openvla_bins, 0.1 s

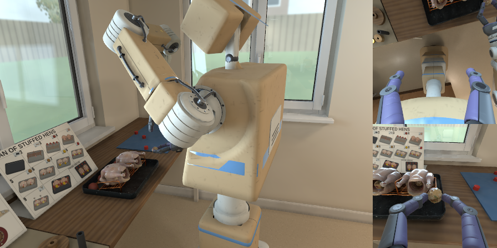R -156 137 1333, -91 25 33, 25 -30 92, 26, tips 0 -22 146, 0 21 146. L -90 -8 931, 3 95 32, 46 -29 84, 126, tips 0 75 146, 0 -74 147. Base. Camera 659, -3 -95 -32

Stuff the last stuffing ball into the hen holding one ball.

128 128 129 128 128 128 24 128 128 128 128 128 128 128 128 129 128 128 128 255 128 128 128 128 128 128 126 139 128
